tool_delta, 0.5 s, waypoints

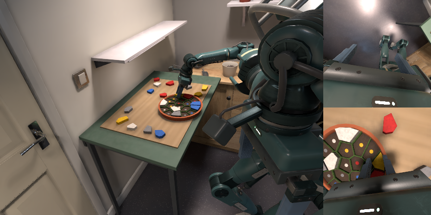R 42 578 995, -35 94 0, 0 0 100, 33. L 129 279 190, 0 100 0, -6 0 100, 110. Base. Camera 626, -5 55 83, 100 10 0

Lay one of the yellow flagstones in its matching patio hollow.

R500500501500500500515 L500500500 B500500500
